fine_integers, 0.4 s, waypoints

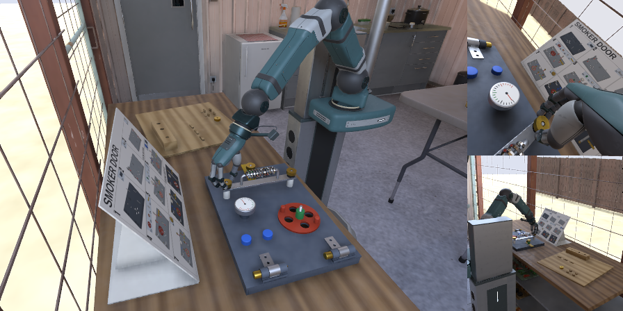R 329 -593 85, 3 1 -100, 34 -94 0, 20, tips 8 26 124, 24 59 124, 6 64 125. Base. Camera 943 -788 581, -80 28 -53, 32 95 1
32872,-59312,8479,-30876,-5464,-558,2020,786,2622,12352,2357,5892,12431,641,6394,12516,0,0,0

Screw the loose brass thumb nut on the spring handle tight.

32584,-59356,8483,-31082,-445,-4300,520,2379,5737,11199,2109,4752,11971,530,4427,11643,-9,0,-10
